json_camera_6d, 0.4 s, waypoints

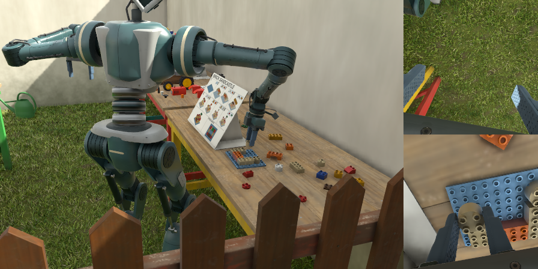R 214 31 1520, -16 92 35, 26 38 -89, 30. L -585 -285 1669, -2 93 37, -93 -15 33, 110. Base. Camera 653, 2 -93 -37
{"right": {"position": [0.214, 0.031, 1.520], "rotation": [0.951, 0.051, 0.305, 0.264, 0.378, -0.887], "gripper": 0.030}, "left": {"position": [-0.585, -0.285, 1.669], "rotation": [-0.360, 0.339, -0.869, -0.933, -0.154, 0.326], "gripper": 0.110}, "base": [0.000, 0.000, 0.000]}

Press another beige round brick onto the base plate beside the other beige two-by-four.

{"right": {"position": [0.211, 0.036, 1.522], "rotation": [0.958, 0.068, 0.278, 0.234, 0.376, -0.897], "gripper": 0.000}, "left": {"position": [-0.585, -0.286, 1.669], "rotation": [-0.367, 0.340, -0.866, -0.930, -0.154, 0.333], "gripper": 0.110}, "base": [0.000, 0.000, 0.000]}
